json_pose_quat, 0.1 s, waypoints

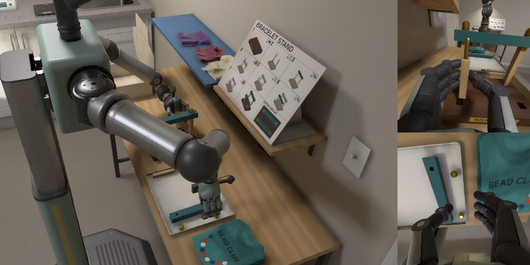R 380 -333 102, 0 0 -100, -1 -100 0, 40, tips 0 -30 145, 23 28 147, 0 28 146, -23 28 147. L 492 197 114, 7 -100 -2, -100 -7 1, 10, tips 0 16 144, 23 -12 146, 0 -12 146, -23 -12 146. Base. Camera -17 -1105 1113, 33 72 -61, 92 -39 3
{"right": {"position": [0.380, -0.333, 0.102], "rotation": [0.002, 1.000, -0.004, 0.001], "gripper": 0.040, "thumb": [0.000, -0.030, 0.145], "index": [0.023, 0.028, 0.147], "middle": [0.000, 0.028, 0.146], "ring": [-0.023, 0.028, 0.147]}, "left": {"position": [0.492, 0.197, 0.114], "rotation": [0.480, 0.525, -0.482, 0.511], "gripper": 0.010, "thumb": [0.000, 0.016, 0.144], "index": [0.023, -0.012, 0.146], "middle": [0.000, -0.012, 0.146], "ring": [-0.023, -0.012, 0.146]}, "base": [0.000, 0.000, 0.000]}

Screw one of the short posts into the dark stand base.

{"right": {"rotation": [0.003, 1.000, -0.007, 0.001], "middle": [0.000, 0.028, 0.147]}, "left": {"position": [0.494, 0.197, 0.113], "rotation": [0.480, 0.526, -0.482, 0.511], "gripper": 0.000, "thumb": [0.000, -0.007, 0.134], "index": [0.023, 0.001, 0.141], "middle": [0.000, 0.000, 0.141], "ring": [-0.023, 0.000, 0.141]}}
